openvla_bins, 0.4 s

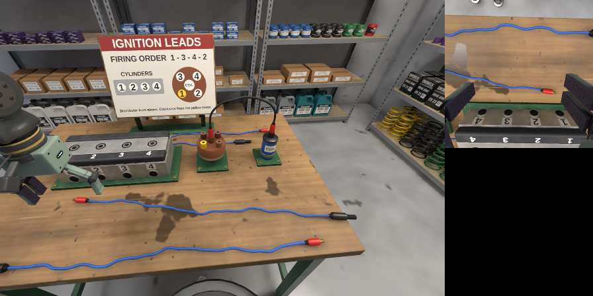R -346 105 430, 0 75 66, -99 7 -8, 120. Base. Head -6 42. Camera 540, 0 -75 -66

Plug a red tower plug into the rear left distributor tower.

128 128 128 128 128 128 255 143 76 128 128 128
